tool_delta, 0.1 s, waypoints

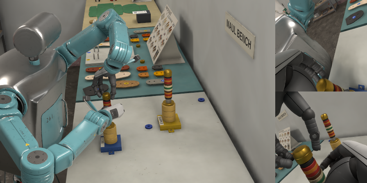R -155 733 1383, -36 41 84, 92 0 39, 15, tips 16 26 124, 16 67 125, 6 45 63. L -156 669 1390, 1 100 0, 78 -1 -62, 39, tips 15 -19 125, 22 -74 126, 3 -73 126. Base. Camera 902, -2 43 90, 100 5 0

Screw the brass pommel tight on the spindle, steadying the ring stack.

R500500500500500500485t501517496i502485496m500500500 L500499500500501425499t500499500i499501500m500499500 B501500500
